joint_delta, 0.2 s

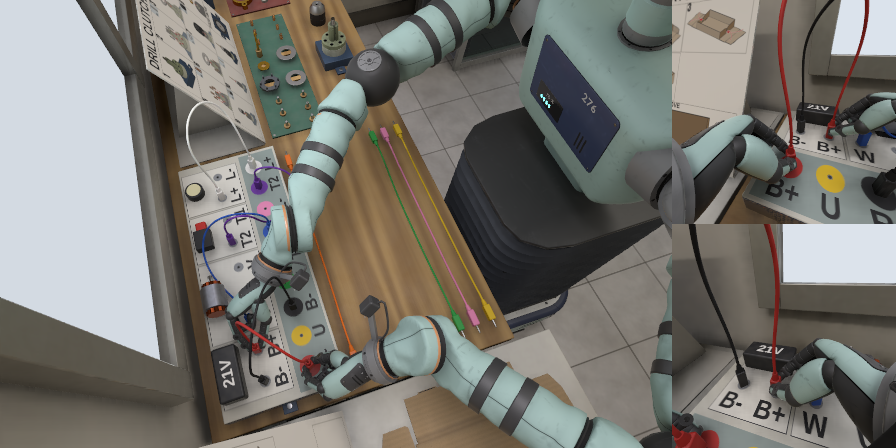R joints 92 9 -79 41 68 -28 95, 693 156 54, 6 71 -71, 100 -9 0, 0, tips 13 31 104, 14 49 105, 5 38 54. L joints 64 69 -68 110 35 -60 154, 614 214 50, 44 -55 -71, -78 -63 0, 0, tips 12 -34 102, 14 -51 105, 5 -38 53. Torso joints 180. Base. Camera 589 328 746, -11 -44 -89, -95 30 -3

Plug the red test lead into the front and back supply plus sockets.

R491482499471507514475500t508541470i511459467m500500500 L500498499495500504498500t506471483i507535478m500500501 B500500500
